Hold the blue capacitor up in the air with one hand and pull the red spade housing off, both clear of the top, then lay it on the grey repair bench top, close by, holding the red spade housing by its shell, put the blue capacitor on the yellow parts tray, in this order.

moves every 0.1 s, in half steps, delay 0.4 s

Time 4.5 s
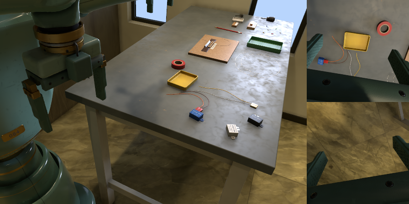C537 R468571336500600500562500578110e417514286 L511562473500600500563500578110e508524404

hold
R498500501 L498500501e495486495
Re500500500 Le483458492
Le475438490
Le469432494
L500500500e467432498
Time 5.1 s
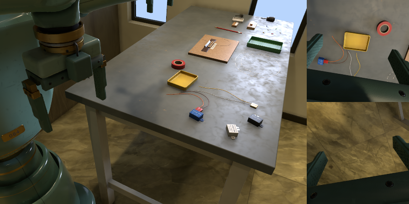C537 R468571336500600500562500578110e417514286 L511562473500600500563500578110e508524404

R501500502500500500460 L499502498500500500460e464434505
R505500511506506500460 L506506490500506500460e475460498
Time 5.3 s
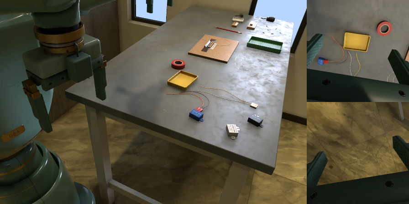C537 R468571336500600500562500578110e417514286 L511562473500600499563500578110e507520403

R508506525517514502468 L511516480500516500460e488490485
R513510536523520502500 L519526468502526499473
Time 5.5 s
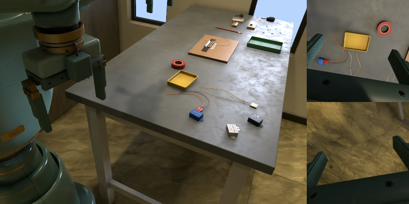C537 R468571336500600500562500578110e417514286 L511562473500600499563500578110e504512403

R515512542528524503500 L522534459500532500500
R514512544530524503500 L525538454500534500500
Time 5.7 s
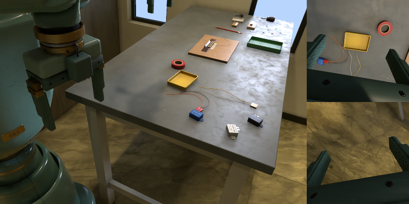C537 R469571337500600501563499578083e417514286 L511562473500600499563501578086e500505403

R515512544530524503500 L527540452500534500500
R517510543530524503500 L527540452500536500500
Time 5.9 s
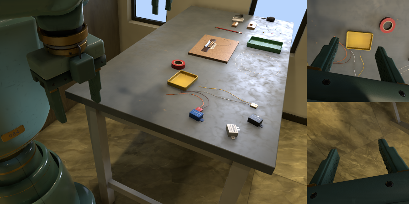C537 R470572340499600508568494573067e418517285 L513565470500600499569500573047e498504401

R517510543532524502500 L527540454500536500500
R518510545532524502500 L525540454499536498500
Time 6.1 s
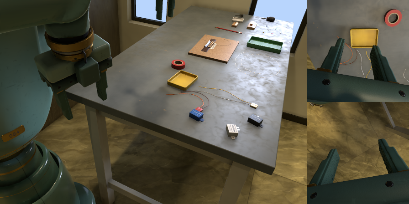C537 R471573345499598519574488566067e420521285 L516569465500600499577500563044e498505398

R517510543530524505500 L525540452499536498500
R517510543530524505500 L527540454500536500500
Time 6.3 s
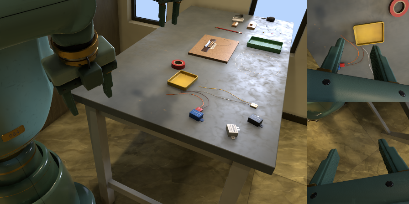C537 R473575349500596529580483557067e421527284 L519573460500600500585500553044e497508394

R517510543530526503500 L529540453500536500500e492514477
R519508542530526503500 L527540454499536498500
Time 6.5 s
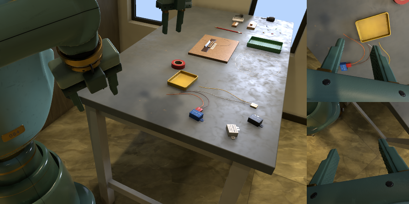C537 R475576354502592540585477548067e422532283 L522578455499600500591501540044e497510390

R517508541530524503500 L525540454499536498500
R519508541530524503500 L525540454500534500500
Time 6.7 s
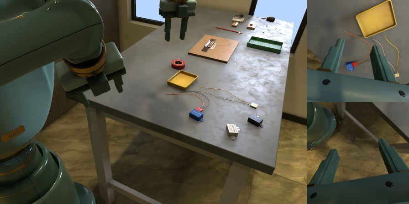C537 R477577359504587549589475537067e423538283 L524583450500600500596500527044e496512387

R519508542532524502500 L527540452500534500500
R519508542532524502500 L527540452499536498500
